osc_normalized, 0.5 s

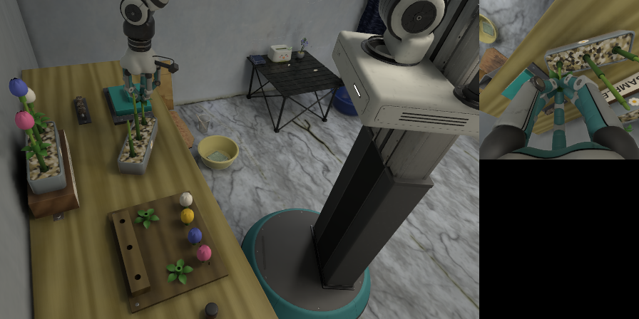R 698 -75 157, 6 -2 -100, 94 34 5, 10, tips 0 -12 147, 13 -4 147, 9 12 147, -7 11 147, -10 -4 147. Camera 480 760 718, -9 -72 -69, -99 1 12

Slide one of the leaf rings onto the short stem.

[-0.003, -0.005, -0.054, 0.000, 0.000, 0.000, 1.00, 0.000, 0.000, 0.000, 0.000, 0.000, 0.000, 0.000, 0.000, 0.000, 0.000, 0.000, 0.000, 0.000, 0.000, 0.000]
